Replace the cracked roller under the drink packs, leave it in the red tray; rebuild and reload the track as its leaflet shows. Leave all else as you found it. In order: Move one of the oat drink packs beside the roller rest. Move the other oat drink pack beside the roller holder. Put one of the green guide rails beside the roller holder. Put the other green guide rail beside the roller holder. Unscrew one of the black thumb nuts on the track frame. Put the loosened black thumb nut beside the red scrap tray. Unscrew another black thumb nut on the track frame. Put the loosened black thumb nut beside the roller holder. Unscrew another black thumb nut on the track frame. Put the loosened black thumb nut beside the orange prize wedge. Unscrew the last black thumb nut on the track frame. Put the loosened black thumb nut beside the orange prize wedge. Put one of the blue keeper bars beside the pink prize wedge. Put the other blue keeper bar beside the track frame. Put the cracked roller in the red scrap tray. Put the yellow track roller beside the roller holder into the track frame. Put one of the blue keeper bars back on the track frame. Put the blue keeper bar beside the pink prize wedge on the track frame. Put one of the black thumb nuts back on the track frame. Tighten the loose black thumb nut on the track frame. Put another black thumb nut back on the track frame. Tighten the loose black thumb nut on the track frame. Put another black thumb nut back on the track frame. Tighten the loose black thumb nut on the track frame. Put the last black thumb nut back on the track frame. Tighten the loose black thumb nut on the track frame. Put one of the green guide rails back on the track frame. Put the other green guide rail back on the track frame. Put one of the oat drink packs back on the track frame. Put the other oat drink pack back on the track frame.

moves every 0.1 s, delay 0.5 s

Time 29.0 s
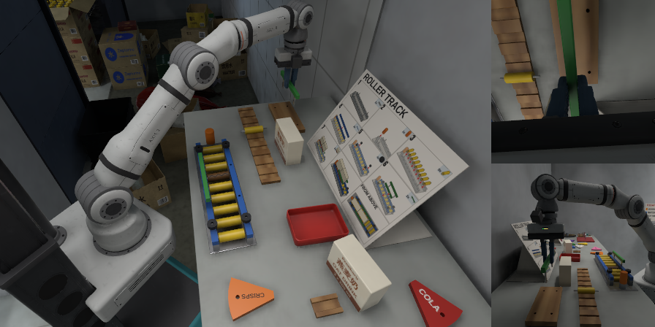C544 R540641489497600499598503521011e473597431

hold
hold
hold
hold
R501500497
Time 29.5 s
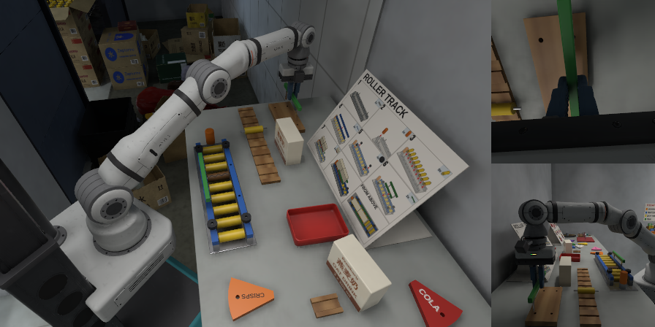C544 R543657495496600499598504520011e475603434

R501501495500500499500
R501501495
R501500495500500498500
R502501495
R501501494501500499500
R501502495501500499500
